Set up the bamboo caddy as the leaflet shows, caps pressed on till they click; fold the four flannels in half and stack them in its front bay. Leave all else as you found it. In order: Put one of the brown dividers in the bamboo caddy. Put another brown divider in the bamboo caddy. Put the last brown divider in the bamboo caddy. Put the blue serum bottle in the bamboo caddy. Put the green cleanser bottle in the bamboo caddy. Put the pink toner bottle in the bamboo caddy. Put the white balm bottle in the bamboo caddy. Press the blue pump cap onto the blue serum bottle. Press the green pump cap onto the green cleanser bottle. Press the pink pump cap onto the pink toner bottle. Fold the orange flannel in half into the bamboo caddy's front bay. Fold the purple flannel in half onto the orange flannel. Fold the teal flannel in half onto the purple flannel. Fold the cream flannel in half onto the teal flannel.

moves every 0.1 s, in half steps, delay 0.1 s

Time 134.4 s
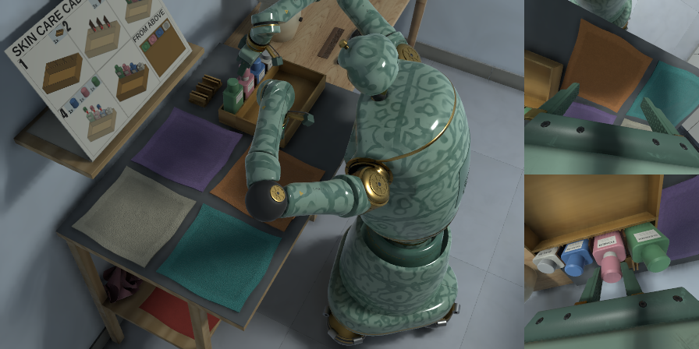C553 R483839605470594516452500412033e552787646 L507831515501600499471499404110e502784443

R500510500
R502510501
R502508501
R501508498
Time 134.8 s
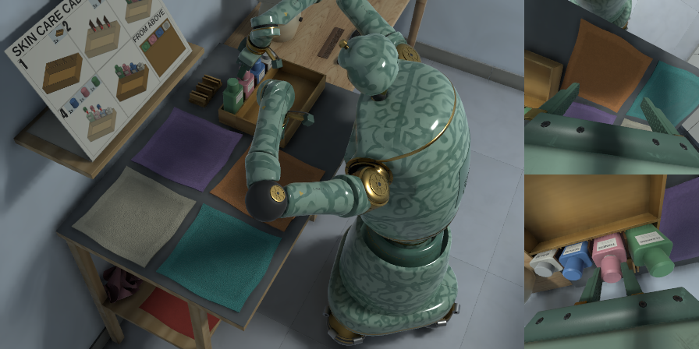C553 R483841605470594516452500412033e552788647 L507831515501600499471499404110e502784443

R501508498
R502508501
R502498501
hold
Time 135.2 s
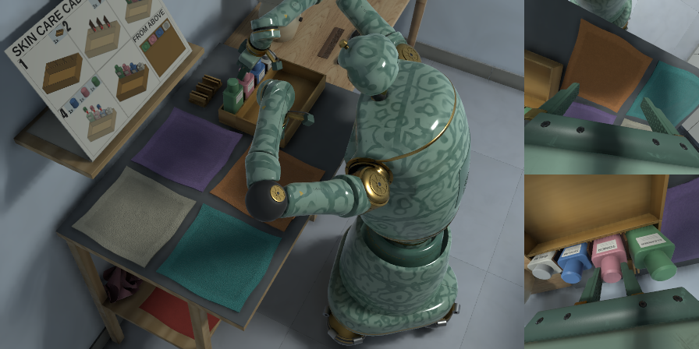C553 R483843605469594517452500412033e552789647 L507831515501600499471499404110e502784443

hold
hold
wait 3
R502502501
R502504501
